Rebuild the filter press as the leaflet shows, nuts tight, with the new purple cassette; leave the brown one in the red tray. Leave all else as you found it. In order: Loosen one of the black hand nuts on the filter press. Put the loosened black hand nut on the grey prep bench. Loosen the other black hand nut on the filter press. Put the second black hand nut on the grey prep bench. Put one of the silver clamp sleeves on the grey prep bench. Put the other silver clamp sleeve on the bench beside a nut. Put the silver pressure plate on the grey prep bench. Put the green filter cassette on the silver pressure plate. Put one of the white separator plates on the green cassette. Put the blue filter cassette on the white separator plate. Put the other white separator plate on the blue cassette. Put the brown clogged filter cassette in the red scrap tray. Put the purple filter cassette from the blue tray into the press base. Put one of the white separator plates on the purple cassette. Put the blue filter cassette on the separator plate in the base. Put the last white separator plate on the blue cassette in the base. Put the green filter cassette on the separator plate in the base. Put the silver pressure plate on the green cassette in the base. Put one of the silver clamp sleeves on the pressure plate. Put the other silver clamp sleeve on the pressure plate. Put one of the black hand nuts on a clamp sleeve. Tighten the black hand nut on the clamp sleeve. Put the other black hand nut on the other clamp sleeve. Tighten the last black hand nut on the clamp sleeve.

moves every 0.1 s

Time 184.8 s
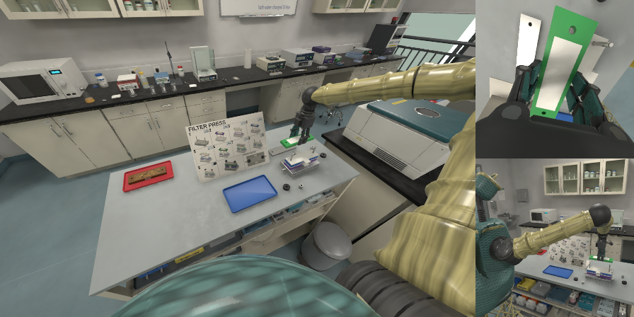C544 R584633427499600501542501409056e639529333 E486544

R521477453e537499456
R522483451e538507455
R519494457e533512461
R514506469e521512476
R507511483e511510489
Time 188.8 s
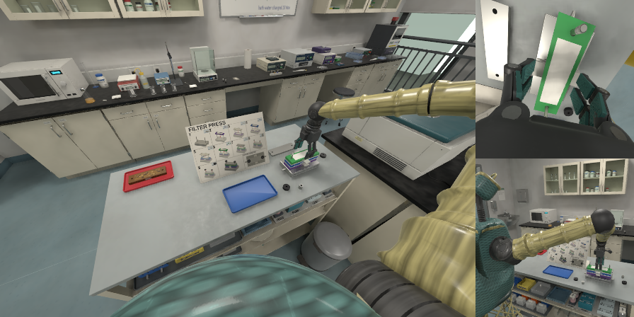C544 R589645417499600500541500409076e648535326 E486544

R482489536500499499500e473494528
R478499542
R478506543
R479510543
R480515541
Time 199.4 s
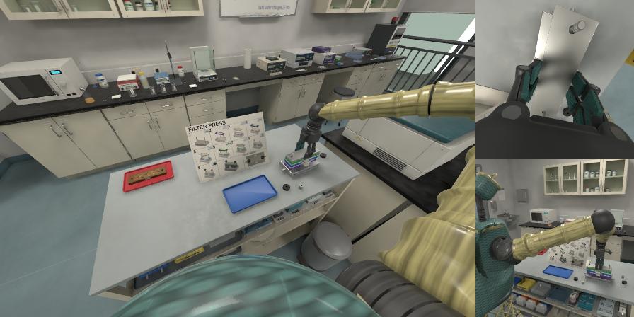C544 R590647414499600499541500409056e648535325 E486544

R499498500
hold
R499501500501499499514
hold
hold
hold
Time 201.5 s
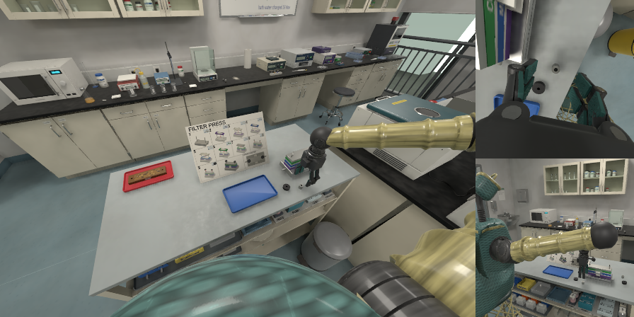C544 R581654376500600500541500409070e664544305 E486544

R499514497
hold
hold
R499499500
R499501500500500500472
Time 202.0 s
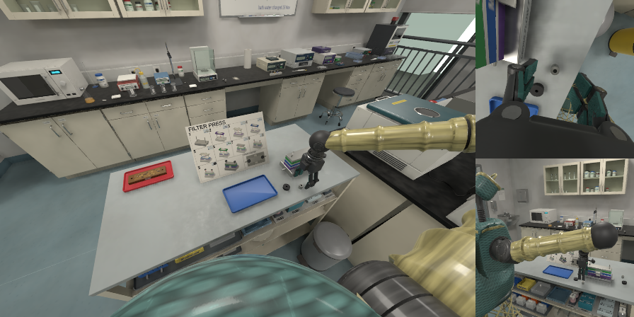C544 R581657375500600500541500409070e664544307 E486544

R499507500
R500514500
R500521500e498507509
R499525500
R500523499
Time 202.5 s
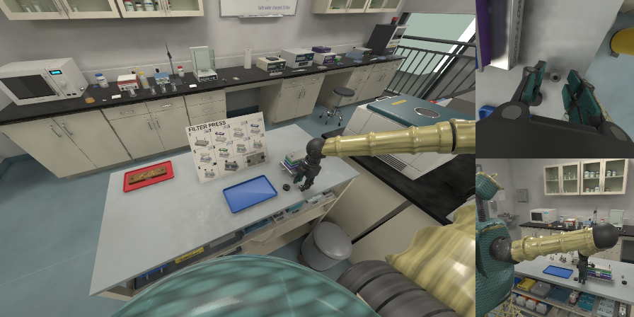C544 R581667375500600500541500409042e662546311 E486544

R500516499
R499508500
hold
hold
hold
R500499499
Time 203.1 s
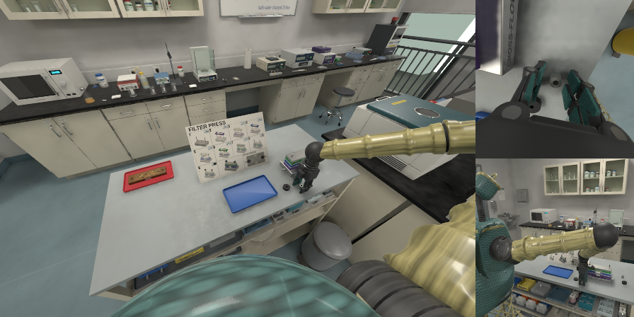C544 R581670375500600500541500409042e661547314 E486544

hold
R499499500500500500460
R499500500500500500460
R500500500500500500464
hold
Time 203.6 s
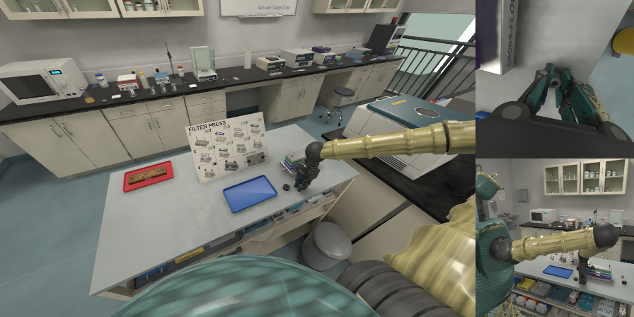C544 R581670375500600500541500409015e661547313 E486544

hold
hold
R499493499
R499483499e505499490
R498470502e505495488
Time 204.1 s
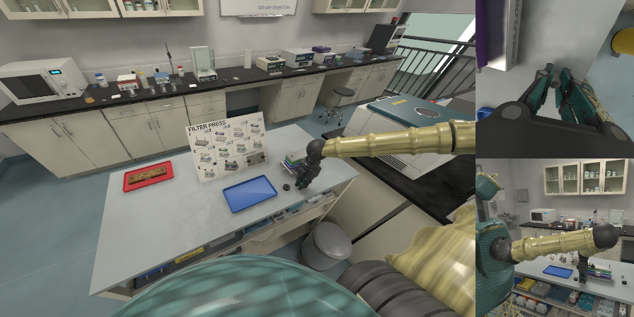C544 R581665375499600500541500409015e662546311 E486544

R495458508e501488491
R491453515e494478498
R487455522e487474507
R484458528e481474515
R482461531e478473518
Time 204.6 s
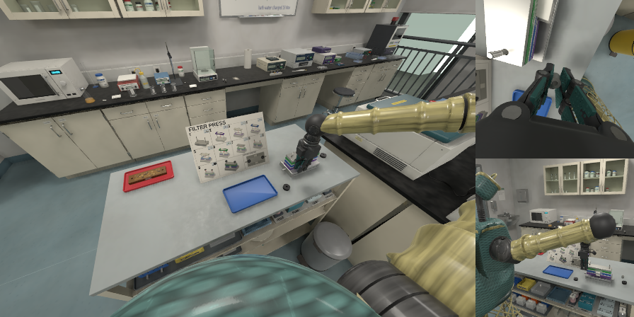C544 R576642386500600500541500409015e658536312 E486544

R480465534e475474521
R479469537e472475523
R480478534e474482523
R484490527
R491498516
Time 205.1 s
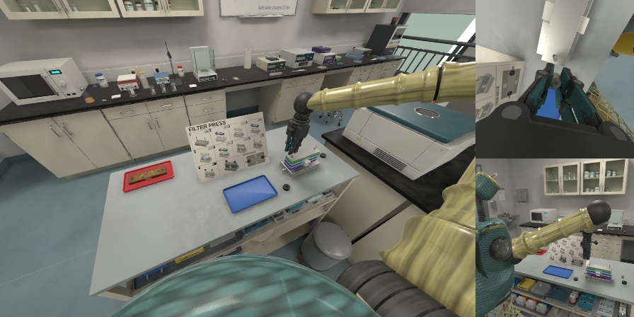C544 R566631403500600499541499409015e644525324 E486544

R497500507
hold
hold
R499499499
hold
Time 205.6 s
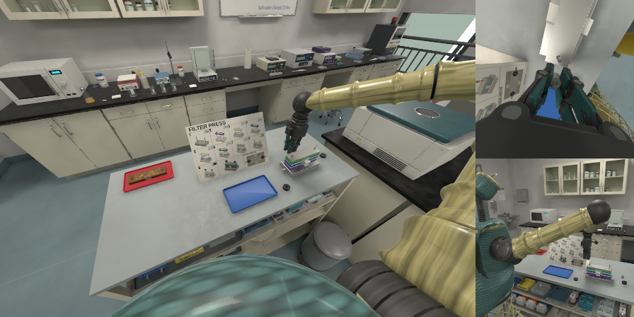C544 R566631404500600500541500409015e643525325 E486544

hold
R501500499
hold
R500499499
hold
hold
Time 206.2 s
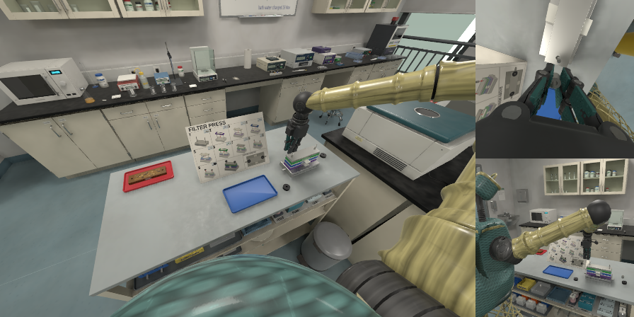C544 R566631404500600500541500409015e643525325 E486544

R506501503
R513502506
R516503506
R513504505
R506506503e503506500
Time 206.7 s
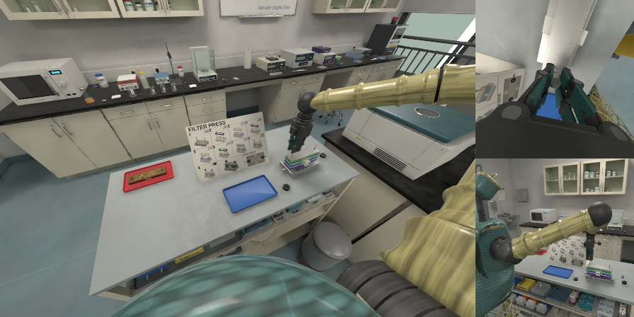C544 R572632406499600500541500409015e645527323 E486544

R501507501e501505502
R499510500e500504503
R499512499
R500514499
R500514500
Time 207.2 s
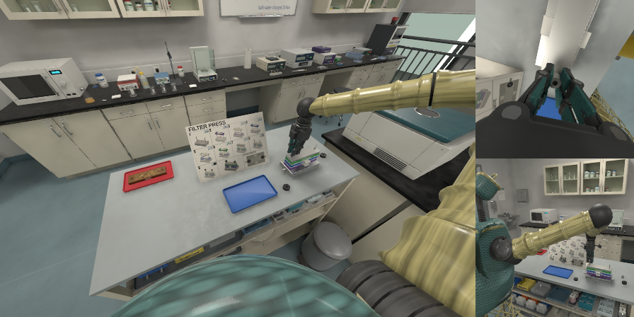C544 R572638406500600500541500409015e645529325 E486544

R499509500
hold
hold
R500499499
R500500499
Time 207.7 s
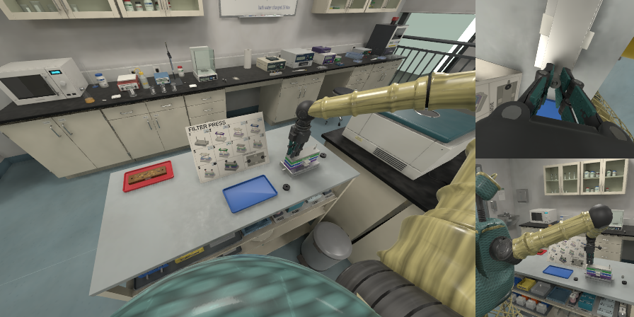C544 R572641406500600500541500409015e645529326 E486544

R500505499
R500510499
R499508499
hold
R500500500
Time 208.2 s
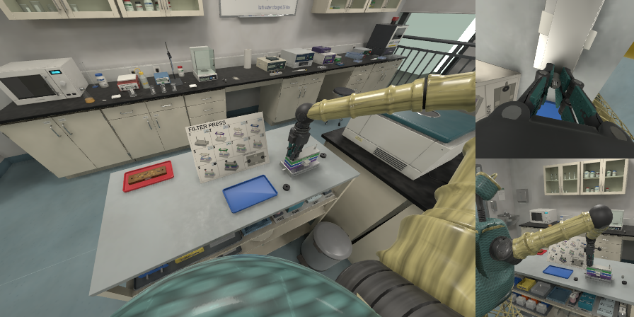C544 R572644406500600500541500409015e644530327 E486544

hold
R500500500500500500527
hold
hold
hold
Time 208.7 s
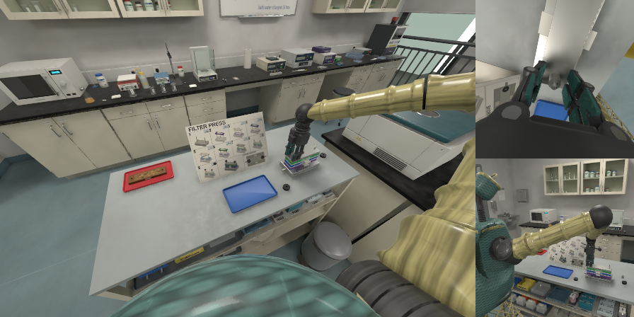C544 R573644406500600500541500409042e644530327 E486544

R499497499
R499488499
R501478501e504496492
R507469507e506496490
R515466514e506497490
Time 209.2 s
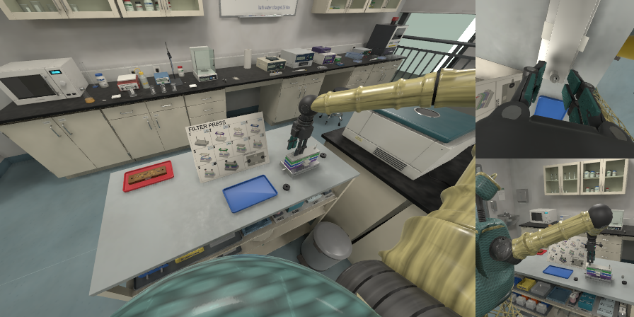C544 R575633408500600500541500409042e646529324 E486544

R526476524e505500494
R534489532e503506501
R538498536e500508506
R539503536e498509508
R538507534e496510511
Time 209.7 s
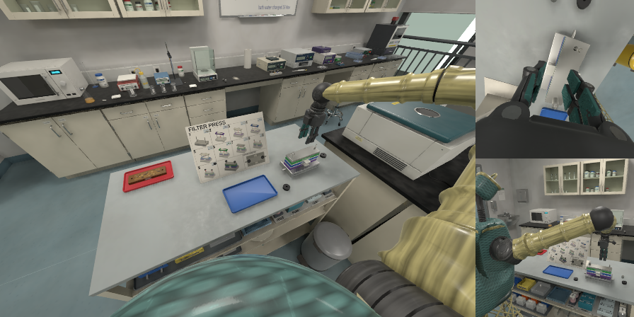C544 R594630425499600499541500409042e647531324 E486544

R537509534e495511513
R536513534e494512515
R536518533e492514517
R535523532e490516520
R533527530e490519520
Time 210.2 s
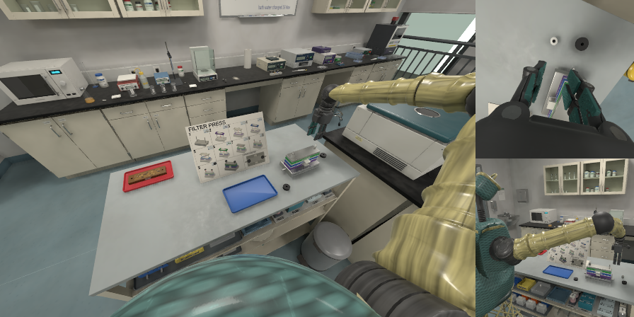C544 R613639443499600499541500409042e643539333 E486544

R528532526e490520520
R523538521e490522519
R514535513e492519516
R506528506e496514509
R501515501
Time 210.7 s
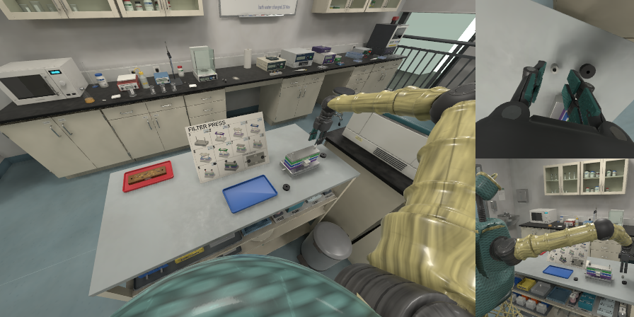C544 R622656451499600499541500409042e638549342 E486544

hold
R499499499
hold
R499501500
R500507500
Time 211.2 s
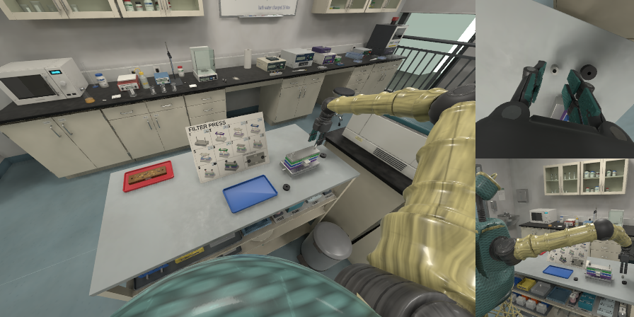C544 R622657451500600500541500409042e639549342 E486544

R500514500
R499521500
R499525500
R499523500
R499517500
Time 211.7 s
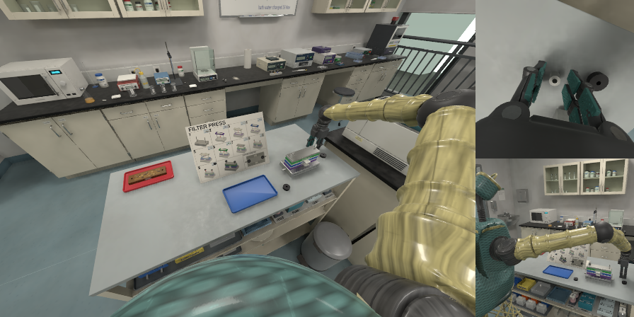C544 R622668451500600500541500409042e636554345 E486544

R499507499
R499501499
hold
hold
R499499500500500500460
R500499500500500500460
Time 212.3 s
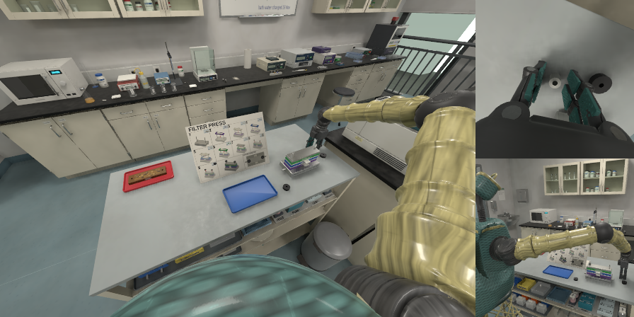C544 R622670451500600500541500409042e636555346 E486544

R500499499500500500460
R499499499500500500470
hold
hold
R499498500
R500489500
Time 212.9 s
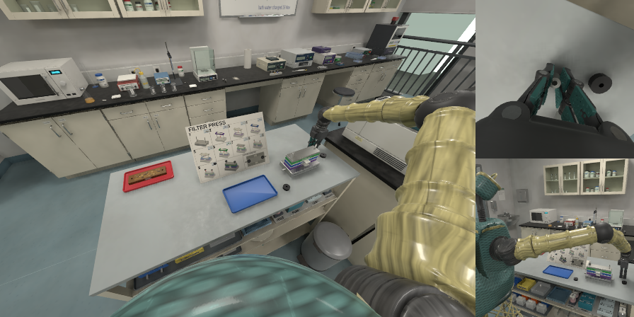C544 R622669451500600500541500409015e636555346 E486544

R499478499e505492493
R498464497e507486490
R496455494e508481487
R493451490e509478485
R489454485e511478481
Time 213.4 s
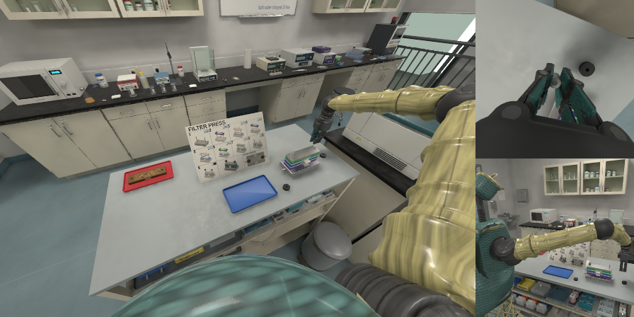C544 R621651449500600501541501409015e640546340 E486544

R485458478e513479478
R482463472e514481476
R478470466e516484474
R475476463e516488475
R474484460e516492476
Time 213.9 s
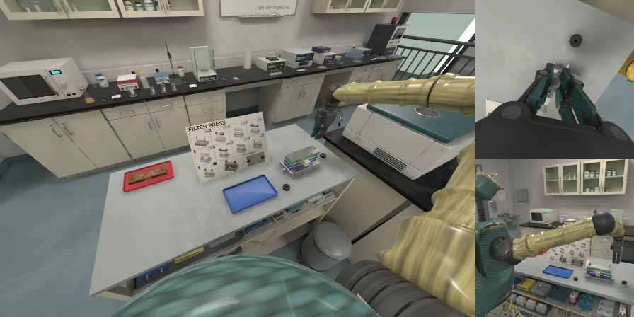C544 R611633434500600501541501409015e649537326 E486544

R474489461e514495478
R478495467e511498483
R484498476e507499489
R491500487e504500495
hold
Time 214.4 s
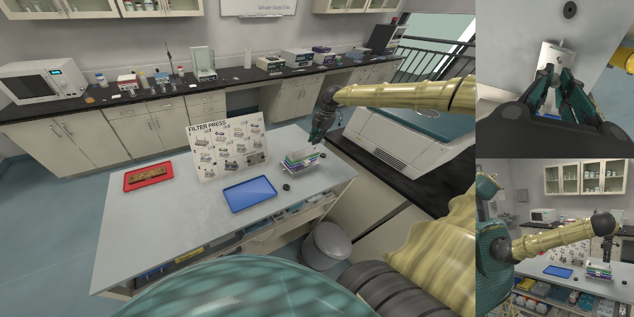C544 R602631420500600500541500409015e654536318 E486544

hold
hold
R506500502
R513501505
R515503506
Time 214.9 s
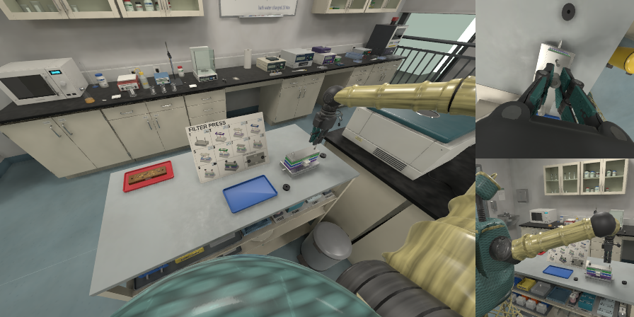C544 R605631421499600500541500409015e655537318 E486544

R513505505
R507506503
R501507501
R498509500
R499512499
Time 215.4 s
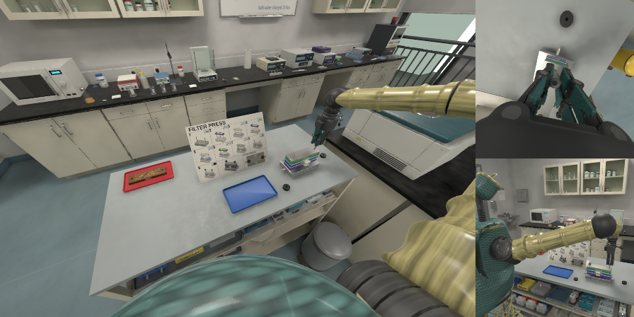C544 R608635422500600500541500409015e654538319 E486544

R499514499e501507502
R499515500e500507503
R499509500e500504502
hold
hold
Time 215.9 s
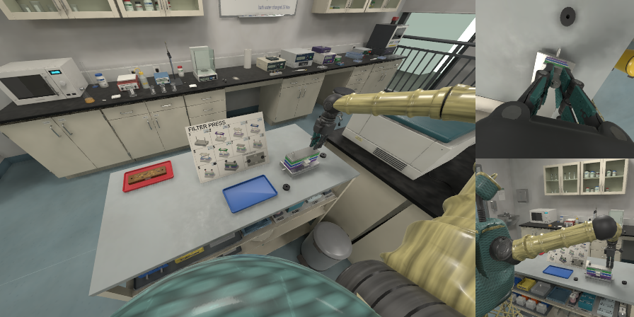C544 R608641422500600500541500409015e654540320 E486544

hold
R499505500
R499510500
R499508500
hold
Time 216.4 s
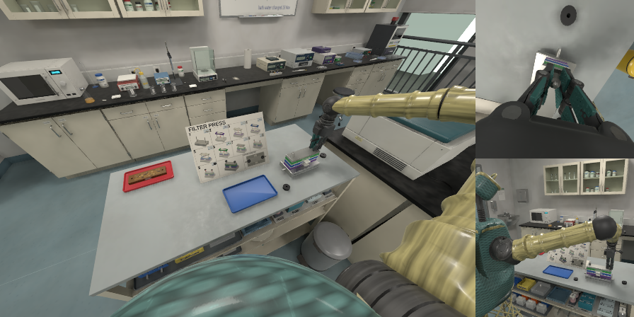C544 R608643422500600500541500409015e654541321 E486544

hold
R499502500500500500540
R499502500500500500540
R499502500500500500540
R500499499
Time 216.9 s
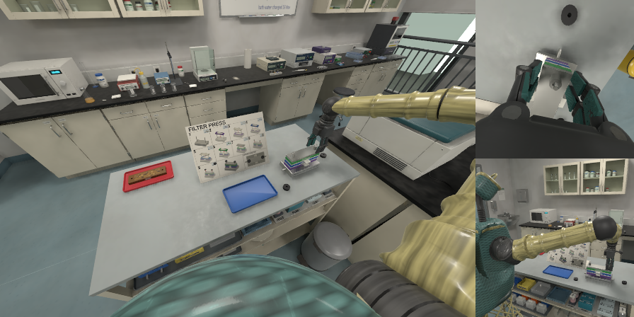C544 R608644422499600500541500409056e654541321 E486544

hold
hold
R499493500
R499481500
R507478504
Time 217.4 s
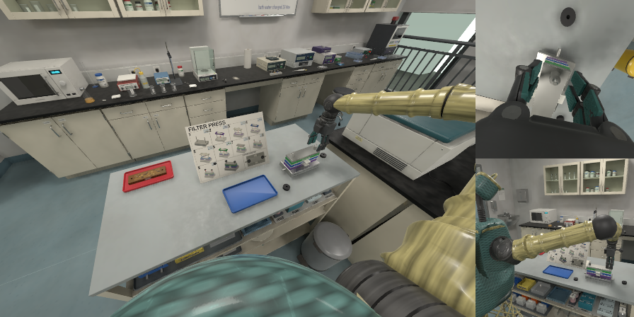C544 R608639422499600500541500409056e654540319 E486544

R520486509500499499500e503502497
R532503515500498500500e502510503
R538521519500497500500e500513507
R539532519500497500500e498517512
R537535518500497500500e496518515
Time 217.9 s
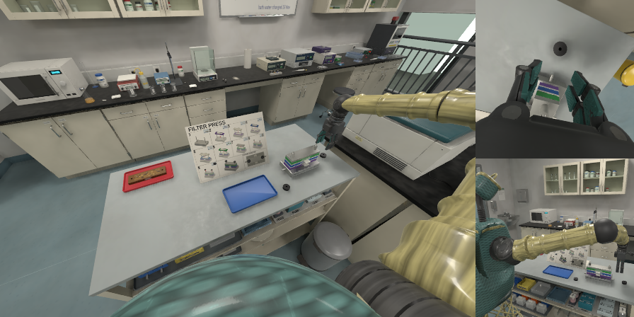C544 R626647431499600499545500411056e654544322 E486544

R531533514501497499500e496516513
R520528510501498499500
R510519505
R502508501
hold
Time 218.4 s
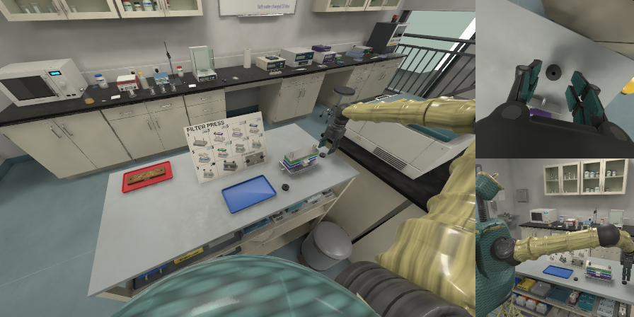C544 R633658434499600499547500412056e650550326 E486544

hold
hold
hold
hold
R496499499
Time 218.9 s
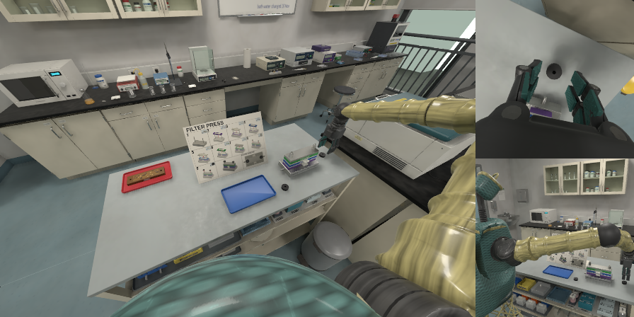C544 R631657434500600500547500412056e649549326 E486544

hold
hold
R499501499
hold
hold
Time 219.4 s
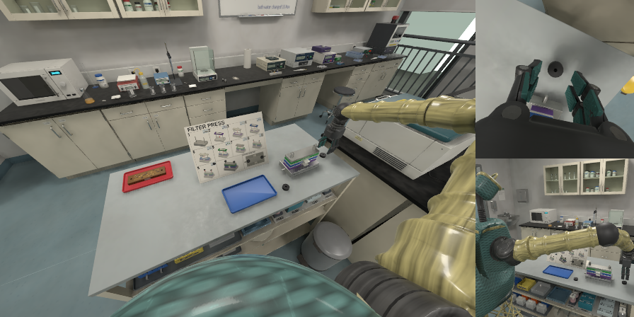C544 R632657435500600500547500412056e651549326 E486544

R501505500
R500512500
R499519500
R500524500
R500523499
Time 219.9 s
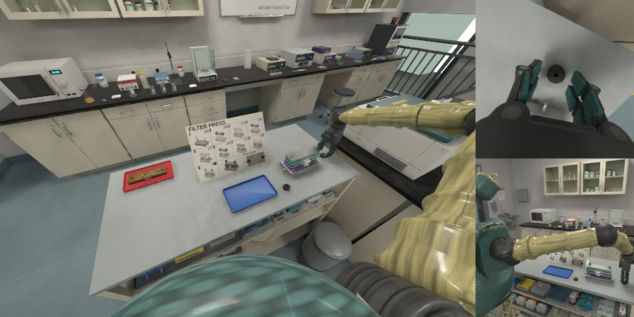C544 R633666435500600500547500412056e651551329 E486544

R499517499
R498508499
R498502499
hold
hold
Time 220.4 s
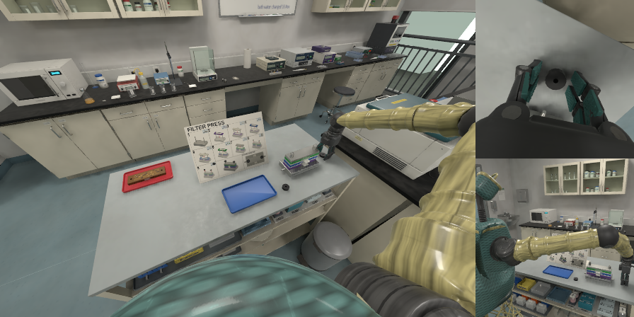C544 R632670434500600500547500412056e648553331 E486544

hold
hold
R499499499
R500499499
hold
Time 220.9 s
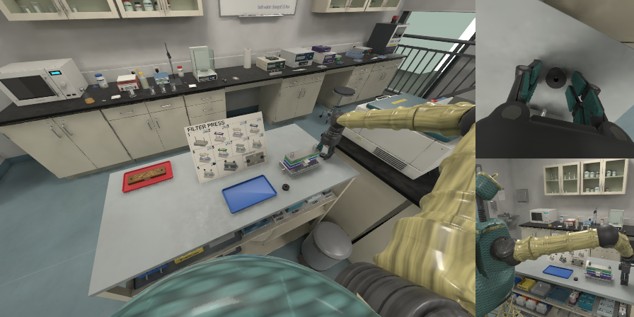C544 R632669434500600500547500412056e649552330 E486544

hold
hold
R501500500500500500460
R501500500500500500460
R501501500500500500460
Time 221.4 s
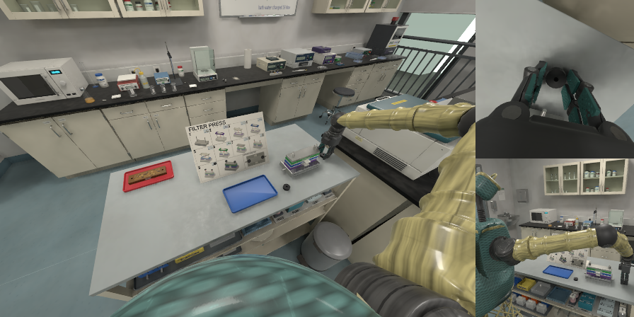C544 R634669435500600500547500412034e650553331 E486544

R500501499500500500460
R500501499e503504498
R500494499500499500500
R500482499500497500500
R497466499500488500500
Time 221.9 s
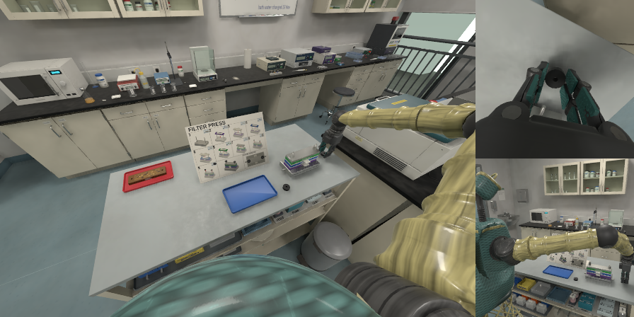C544 R633665434500600500551500414034e651553329 E486544

R495454497500476500500
R491448494500467500500
R485448489500464500500e512493480
R478453483499463500500e513497479
R471459478499463500500e512498481
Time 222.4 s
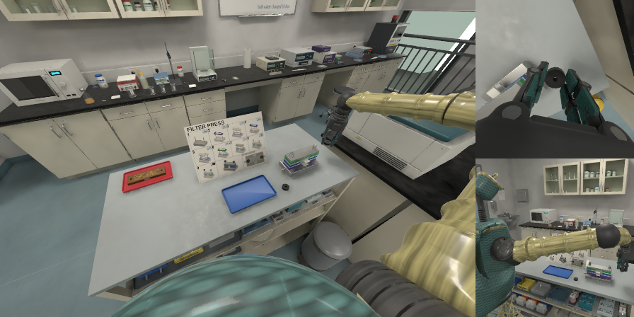C544 R625639429499600501591501459034e655548318 E486544

R465467474499463500500e511499482
R460477470499463500500e511503483
R463488471499468500500
R470495477499475500500
R482499486499484500500
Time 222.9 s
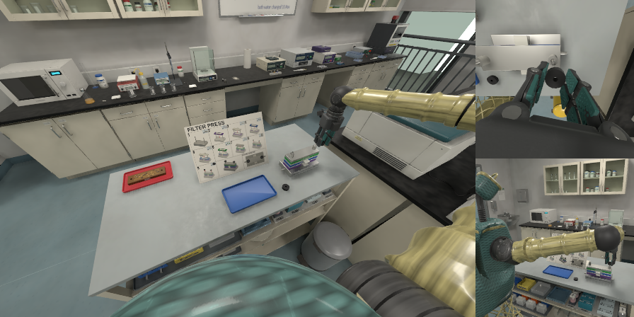C544 R608631416500600500599500515034e661548311 E486544

R493501494
R500502499500499501500
hold
hold
hold
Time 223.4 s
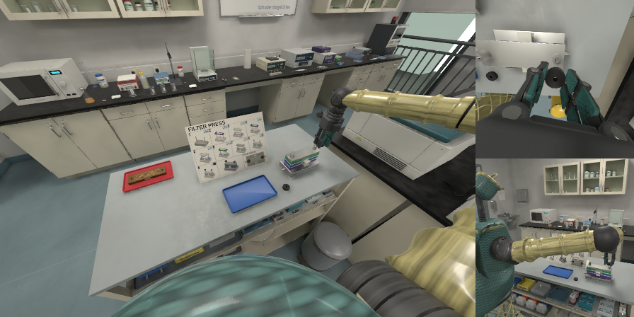C544 R609632415499600500598501517034e662549310 E486544

hold
hold
hold
hold
hold
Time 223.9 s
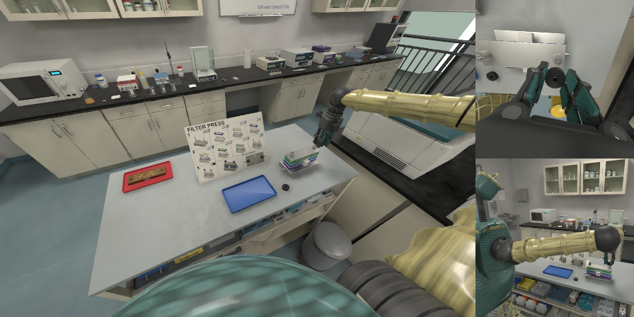C544 R608631415500600500598500517034e661548310 E486544

hold
R499501506
R498502513
R498503515
R498504512
